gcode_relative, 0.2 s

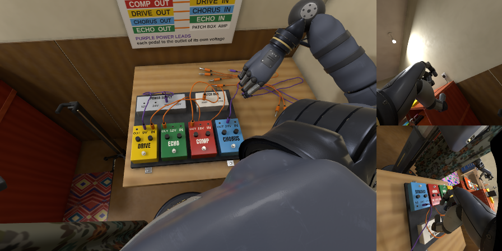R 283 -400 194, 20 9 -98, -28 96 3, 16, tips 17 24 107, 17 68 108, 7 43 74, -10 40 66, -21 39 59. L 522 285 297, 86 0 -51, -51 0 -86, 33, tips 16 -14 110, 15 -80 110, 6 -43 74, -10 -40 66, -21 -39 60. Base. Head -35 60. Camera 104 -38 600, 40 -28 -87, -58 -82 0

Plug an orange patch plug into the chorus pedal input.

T1 G91 G1 X-10.5 Y-40.3 Z-3.0 A-1.5 B5.1 C-5.6 S16.2
T1 M100 (thumb) 0.7 1.7 -0.6
T2 G91 G1 X0.0 Y0.0 Z0.0 A0.0 B0.0 C0.0 S33.0
